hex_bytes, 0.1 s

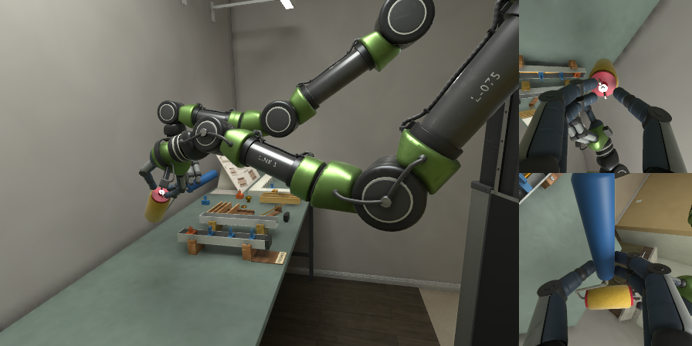R -211 225 872, 41 69 -59, 45 -72 -53, 22, tips 0 -21 144, 12 18 146, -12 18 146. L -253 195 729, -44 72 53, -89 -43 -16, 22, tips 0 20 145, 12 -20 146, -12 -19 146. Base. Camera 507, -1 23 97, 100 4 0

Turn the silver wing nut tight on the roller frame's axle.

80A8048148067D87FEF228008008008008008008008008007FF8007F97F07F86F3D30800800800800800800800800800800800800
